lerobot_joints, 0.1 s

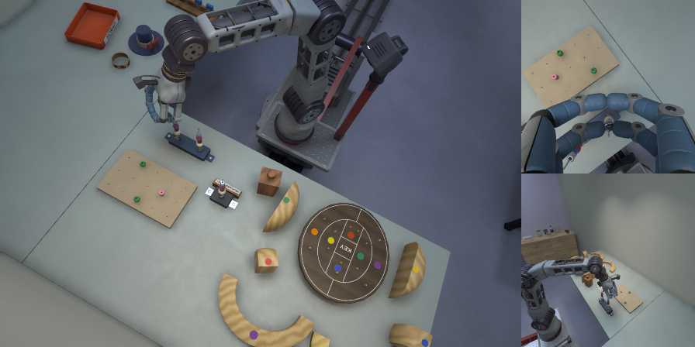R joints 35 4 83 0 70 90, 737 -308 981, 32 -22 -92, -57 -82 0, 0, tips 18 -8 130, 18 6 130, -18 12 131, -18 -12 130. Torso joints 54. Base. Camera 1119 85 1781, -41 -8 -91, -45 89 12
{"j1.pos": 34.8, "j2.pos": 3.9, "j3.pos": 83.4, "j4.pos": 0.3, "j5.pos": 69.6, "j6.pos": 90.0, "grip.pos": 0, "thumb_x.pos": 18.4, "thumb_y.pos": -7.7, "thumb_z.pos": 130.2, "index_x.pos": 18.4, "index_y.pos": 5.8, "index_z.pos": 130.3, "middle_x.pos": -18.4, "middle_y.pos": 12.1, "middle_z.pos": 130.6, "ring_x.pos": -18.4, "ring_y.pos": -11.6, "ring_z.pos": 130.5, "t1.pos": 53.7, "forward.pos": 0.0, "left.pos": 0.0, "turn_left.pos": 0.0}

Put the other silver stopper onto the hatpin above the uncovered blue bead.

{"j1.pos": 34.8, "j2.pos": 3.2, "j3.pos": 84.5, "j4.pos": 0.2, "j5.pos": 69.2, "j6.pos": 90.0, "grip.pos": 0, "thumb_x.pos": 18.4, "thumb_y.pos": -5.9, "thumb_z.pos": 129.2, "index_x.pos": 18.4, "index_y.pos": 3.9, "index_z.pos": 129.5, "middle_x.pos": -18.4, "middle_y.pos": 9.0, "middle_z.pos": 129.3, "ring_x.pos": -18.4, "ring_y.pos": -8.7, "ring_z.pos": 129.2, "t1.pos": 53.7, "forward.pos": 0.0, "left.pos": 0.0, "turn_left.pos": 0.0}
